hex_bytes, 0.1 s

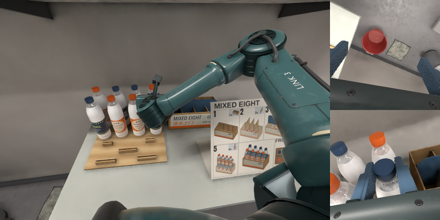R -49 285 452, -5 32 95, 100 0 6, 31. L -457 185 -3, 0 100 0, -93 0 -36, 110. Base. Head -21 39. Camera 514, 0 63 78, 100 0 0

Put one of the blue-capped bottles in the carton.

8768007D6800800800FEF800800800800800800000800800800800800
